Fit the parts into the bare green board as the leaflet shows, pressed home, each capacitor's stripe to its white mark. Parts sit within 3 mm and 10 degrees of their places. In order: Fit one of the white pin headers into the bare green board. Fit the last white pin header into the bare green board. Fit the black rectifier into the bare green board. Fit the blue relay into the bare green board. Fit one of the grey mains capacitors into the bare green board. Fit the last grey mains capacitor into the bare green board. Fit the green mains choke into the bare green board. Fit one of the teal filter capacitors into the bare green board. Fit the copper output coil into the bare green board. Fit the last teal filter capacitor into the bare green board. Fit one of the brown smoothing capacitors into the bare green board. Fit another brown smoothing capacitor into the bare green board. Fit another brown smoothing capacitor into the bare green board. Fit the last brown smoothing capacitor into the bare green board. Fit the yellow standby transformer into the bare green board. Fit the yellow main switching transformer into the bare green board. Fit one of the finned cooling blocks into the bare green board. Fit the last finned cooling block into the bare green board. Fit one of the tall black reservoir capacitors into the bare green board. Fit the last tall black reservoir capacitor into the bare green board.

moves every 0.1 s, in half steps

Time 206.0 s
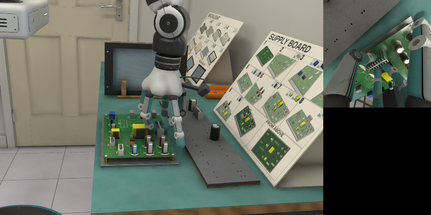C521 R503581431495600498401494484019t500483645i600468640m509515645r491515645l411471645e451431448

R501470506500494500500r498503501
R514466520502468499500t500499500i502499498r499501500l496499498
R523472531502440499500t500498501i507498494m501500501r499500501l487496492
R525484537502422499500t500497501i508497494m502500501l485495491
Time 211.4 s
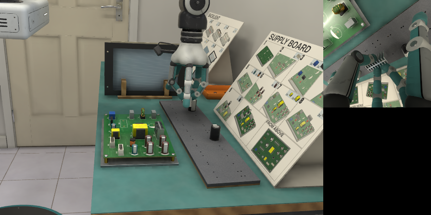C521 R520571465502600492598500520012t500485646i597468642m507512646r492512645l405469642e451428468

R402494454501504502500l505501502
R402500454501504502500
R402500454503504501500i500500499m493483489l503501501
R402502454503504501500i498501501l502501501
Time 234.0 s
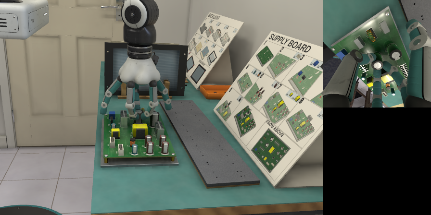C521 R490578444502600503526502403019t500483646i588472646m511514647r490515645l412472645e443423453

R498512501
Rt500517490m491487491r508489493
R497510499t500519489m490485490r509488492
Rt500520487m489484489r510487491
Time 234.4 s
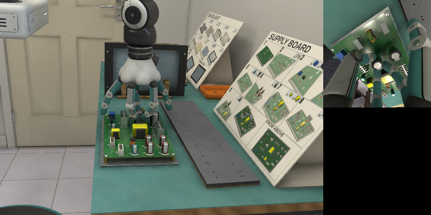C521 R490579444503600503526502403019t500483646i589471645m510514646r490514645l411471645e444423453

hold
R496508500r509487492
R496502500
R496496500
R497492499
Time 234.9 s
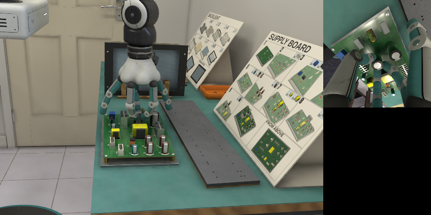C521 R490578444502600503526502403019t500483646i589471645m510514646r490515645l411471645e443423453

R497488499t501515492i499500500m492488492r507490494l501501500
Rt501514493m493488493r507491495
Rt501514492
Rt501515492r507491494l499500500
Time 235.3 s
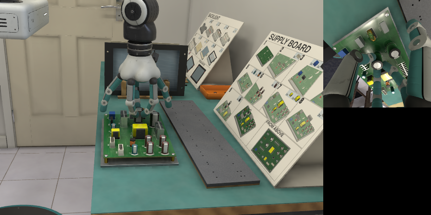C521 R490577444503600503526502403019t500483646i588472646m510514646r490515646l412472645e442421453

hold
R497502499502500499500
R497504497503500497500
R494508496504500494500
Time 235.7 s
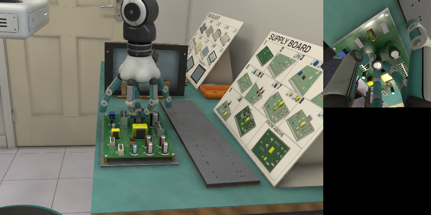C521 R490577444503600504525503403019t500483646i588472646m511514647r490515646l411471645e442422453

R494512496
R497512499
R500512500
R497512499t501516491i501500500m491487492r506490494
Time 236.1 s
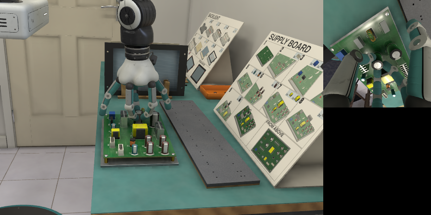C521 R490579444505600505525504403019t500483646i588472646m511514646r490515645l411471645e443423452

Rt501518489m490486490r507489493
Rt501520488m489484489r508487492
Rt501520487r509487491
Rt501520487
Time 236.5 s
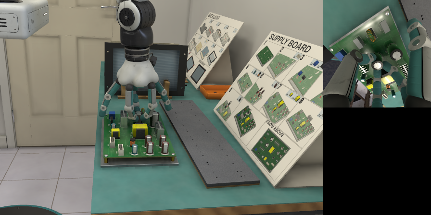C521 R489579444505600505526504403019t500483646i589471645m511514646r490515645l411471645e443423452

R498508501t501520487
R498512501
R497518499
R497520499
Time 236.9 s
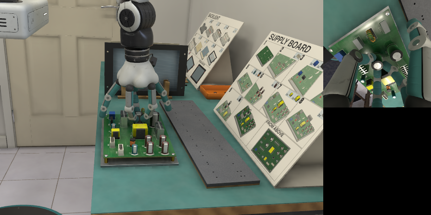C521 R490580444505600505526503403018t500483646i589471645m510514646r490514645l411471645e444423451

R497520499
R497516499500500500500
R497508499
R497504499
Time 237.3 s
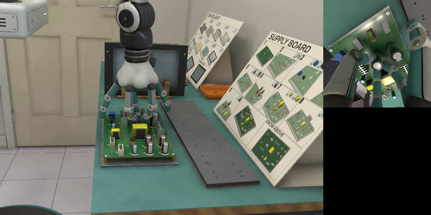C521 R489580444506600505526503403018t500482646i589471645m510513645r490514644l411471645e444423451

R497500499
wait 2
Rt500516492m491489493r507490494
Rt500506497m497496498r503496498
Rt500499500m501500500r500501500
hold
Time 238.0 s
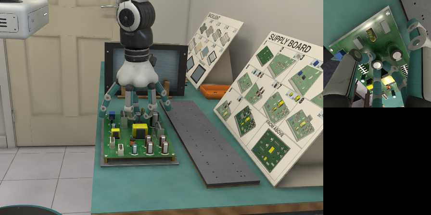C521 R489580444505600505526503403021t500480647i589471645m511514646r490515645l411471645e443423452

Rt500500499m500501499r499501499
R498502501t500500499m500501499
Rt500499499m501501500r499501500
Rm501501500
R497498499t500498500m501501500r499502500
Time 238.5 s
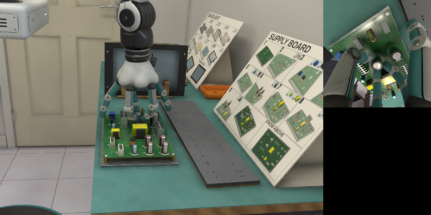C521 R490580444505600505526503403024t500479646i589471645m512515646r488516645l411471645e444423452

R497484499t500495500i507498496m504506500r497505500l493498497
R495464498t500491501i513495492m506509501r494508501l485495491
R492442497498500501500t500489501i516494490m507511501r492510502l485495491
R490426498495500504500t500488501i513496491m507511501r491511502l487496491
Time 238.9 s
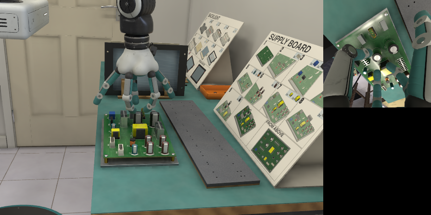C521 R489570443505600504526502403045t500469647i603467638m518524647r482525646l397467637e438418453

R488420499494500507500i511496491r494508501l489496492
R488424497494500507500t500495500i508498493m503505500r497504500
R489442496496500506500i506498495l495498495
R492460497
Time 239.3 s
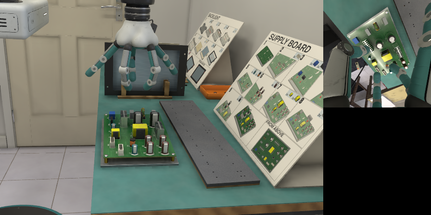C521 R487556443500600500526500403059t500462647i612464629m522530647r478530646l390464632e426410458

R495480498l497499497
hold
hold
hold
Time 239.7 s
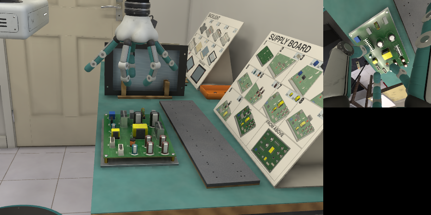C521 R487554443500600500526500403060t500462647i613463629m522531647r478530646l389464631e423409458

hold
hold
hold
hold
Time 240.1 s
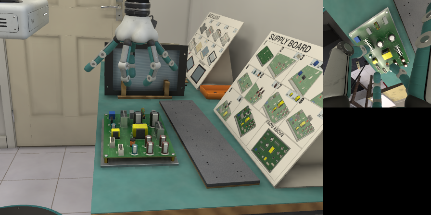C521 R487554443500600500526500403060t500462647i613463629m522531647r478530646l388464630e423409458

hold
hold
